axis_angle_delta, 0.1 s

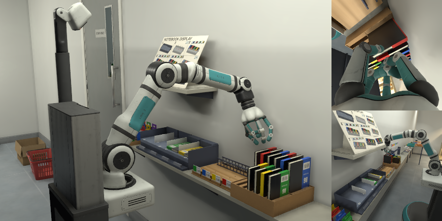R 681 -150 217, 9 -41 -91, 11 -90 42, 41, tips 0 -25 147, -14 4 117, 18 25 147, -18 25 147, 20 7 91. Base. Camera -464 -1158 637, 53 82 -19, 84 -55 -2

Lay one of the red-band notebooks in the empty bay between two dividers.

position: 0.7 -1.5 0.3; rotation: 0.38 -0.43 -0.82 8.6; gripper: 4.1; thumb: 0.0 0.0 0.0; index: -0.3 0.2 -0.5; middle: 0.0 0.0 0.0; ring: 0.0 0.0 0.1; little: 0.0 -0.1 0.3
